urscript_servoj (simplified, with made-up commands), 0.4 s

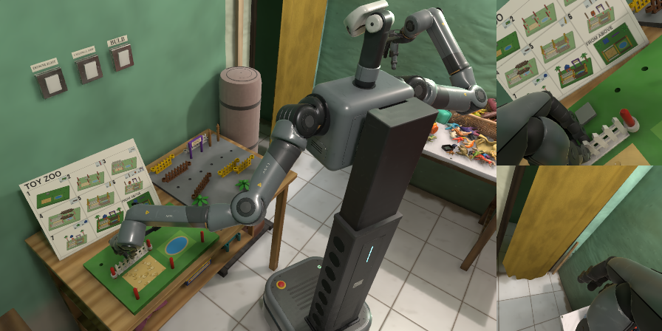R joints -28 68 66 122 -105 98 -156, 360 -451 485, 0 -1 -100, 92 -39 0, 96, tips 17 -13 122, 29 106 123, 6 107 125, -18 107 121. L joints -28 43 42 69 75 -55 -41, 191 756 71, -2 -5 -100, -93 -36 4, 0, tips 17 -40 123, 24 -55 125, 6 -55 124, -14 -43 56. Torso joints 753. Base. Camera -659 782 1107, 67 -38 -64, -47 -88 3
right: servoj([-0.4952, 1.1940, 1.1532, 2.1280, -1.8306, 1.7063, -2.7256])
right: rq_move(0)
right: set_thumb([0.017, -0.013, 0.122])
right: set_index([0.029, 0.106, 0.123])
right: set_middle([0.006, 0.107, 0.125])
right: set_ring([-0.018, 0.107, 0.121])
left: servoj([-0.4917, 0.7516, 0.7381, 1.2002, 1.3119, -0.9564, -0.7144])
left: rq_move(255)
left: set_thumb([0.017, -0.040, 0.123])
left: set_index([0.024, -0.055, 0.125])
left: set_middle([0.006, -0.055, 0.124])
left: set_ring([-0.014, -0.043, 0.056])
set_torso([0.753])
set_base([0.000, 0.000, 0.0000])

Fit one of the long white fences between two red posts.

right: servoj([-0.4944, 1.1969, 1.1524, 2.1294, -1.8304, 1.7071, -2.7221])
left: servoj([-0.4716, 0.7516, 0.7286, 1.1657, 1.3134, -0.9454, -0.7377])
left: set_thumb([0.021, -0.064, 0.112])
left: set_index([0.023, -0.040, 0.119])
left: set_middle([0.006, -0.045, 0.118])
left: set_ring([-0.014, -0.043, 0.057])
set_base([0.000, 0.000, -0.0002])
